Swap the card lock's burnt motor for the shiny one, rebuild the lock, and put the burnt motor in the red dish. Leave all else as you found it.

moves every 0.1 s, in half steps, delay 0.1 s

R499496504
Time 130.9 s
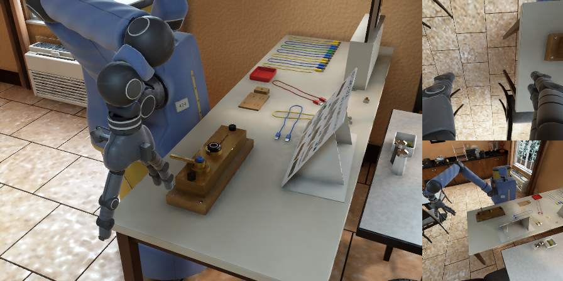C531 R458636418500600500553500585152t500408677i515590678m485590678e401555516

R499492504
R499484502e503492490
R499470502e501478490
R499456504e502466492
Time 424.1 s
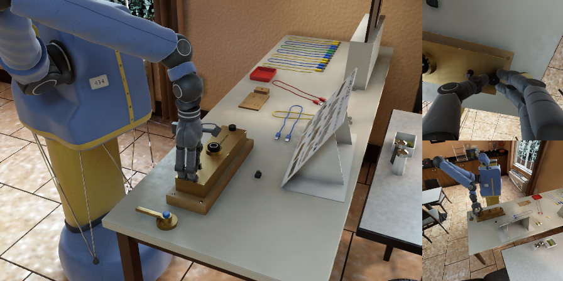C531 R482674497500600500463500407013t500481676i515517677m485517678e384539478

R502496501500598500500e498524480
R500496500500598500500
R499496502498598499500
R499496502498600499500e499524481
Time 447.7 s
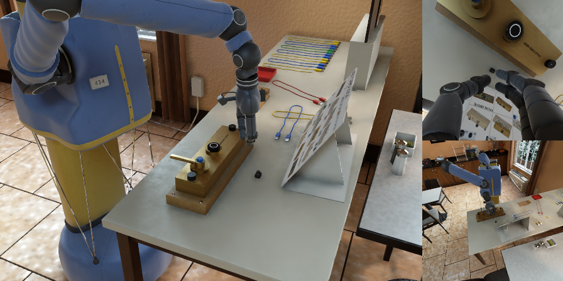C531 R527661522507599510486491599009t500484676i515516677m485517677e416546487

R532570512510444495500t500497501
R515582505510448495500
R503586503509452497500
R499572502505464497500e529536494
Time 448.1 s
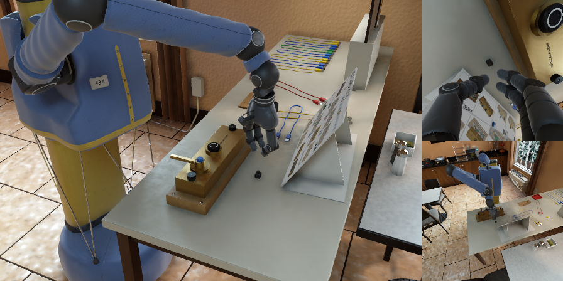C531 R535675525503598520447485583013t500482677i515518678m485518678e426554489

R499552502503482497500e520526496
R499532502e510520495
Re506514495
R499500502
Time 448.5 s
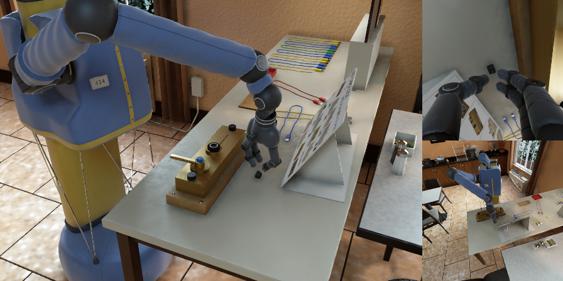C531 R535687525501597523433483572014t500481677i515518678m485518678e431559488

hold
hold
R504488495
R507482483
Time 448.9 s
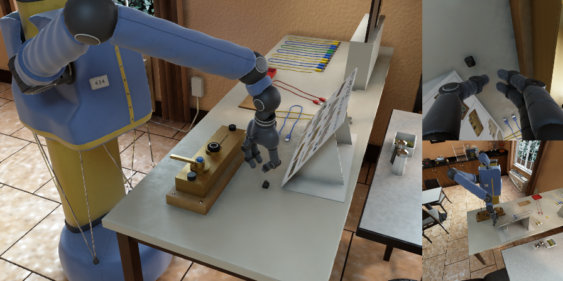C531 R535688525501597523433483572014t500481677i515518678m485518678e430560488

R515488463
R520502449498498501500
R517514459
R510518480500500500500
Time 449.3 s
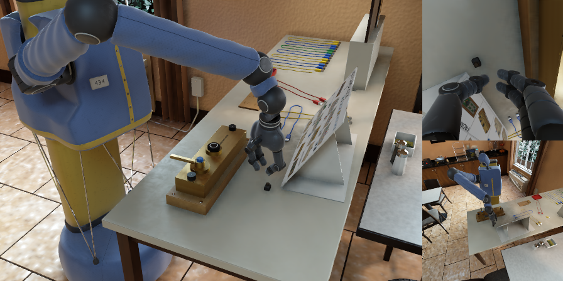C531 R538686517501597523433483572014t500481677i515518678m485518678e431560488

R502512492
hold
hold
hold
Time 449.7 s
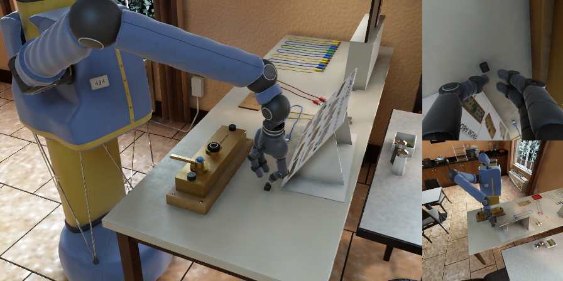C531 R539689514500597523433483572014t500481677i515518678m485518678e432562488

R504488493
R507482483498498499500
R508492481
R506508487500498500500
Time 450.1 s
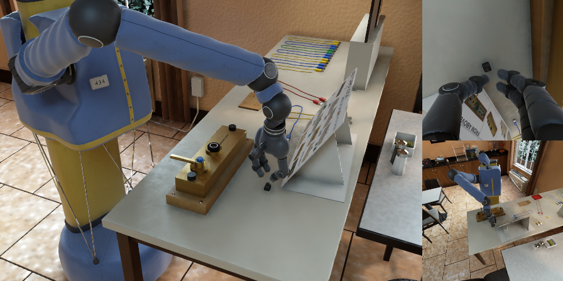C531 R540687512501597523432484572014t500481677i515518678m485518678e432561488

R502510492
R501504498
hold
hold
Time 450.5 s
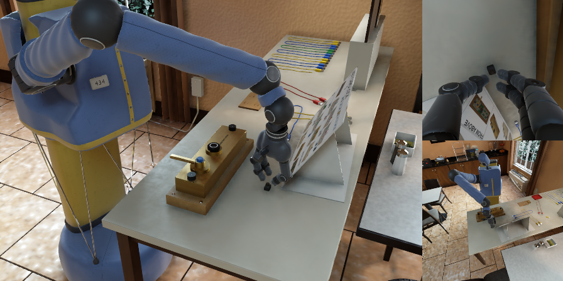C531 R541689510500597523432484571014t500481677i515518678m485518678e433562488

R499508502t500502499i500498499m500499499
R499520502t500504499i500496499m500497499
R499520502t500501500i500499500m500499500
R499510502t500503499i500498499m500498499e507522492
R499502502t500500501i500499501m500498501
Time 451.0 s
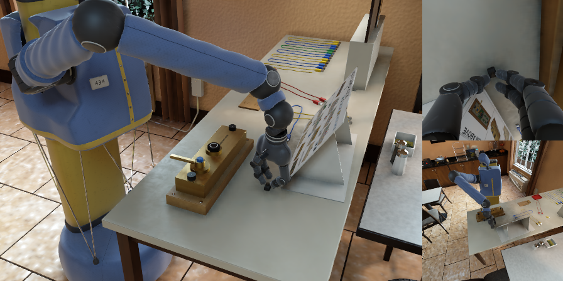C531 R541692510500597523432484571009t500484676i515515678m485516678e434565488

Rt500502500i500499500m500499500
Rt500502499i500498499m500498499
Rt500505500i500495500m500495500
Rm500496501
